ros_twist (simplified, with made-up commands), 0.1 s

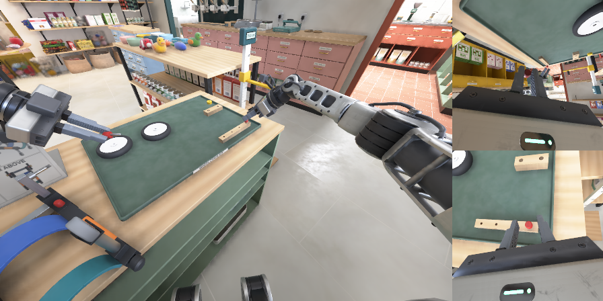R 684 -170 63, 42 57 -71, 80 -60 -1, 38. L 451 249 179, 17 -71 -68, 97 -1 26, 15. Base. Head -7 43. Camera 122 -10 404, 72 -9 -69, -12 -99 0

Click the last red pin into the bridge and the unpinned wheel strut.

right_twist: {linear: {x: 0.004, y: 0.003, z: -0.025}, angular: {x: 0.00, y: 0.00, z: 0.00}}
right_gripper: {position: 0.038}
left_twist: {linear: {x: 0.000, y: 0.000, z: 0.000}, angular: {x: 0.00, y: 0.00, z: 0.00}}
left_gripper: {position: 0.000}
cmd_vel: {linear: {x: 0.000, y: 0.000}, angular: {z: 0.00}}
head: {pan: 0.00, tilt: 0.00}
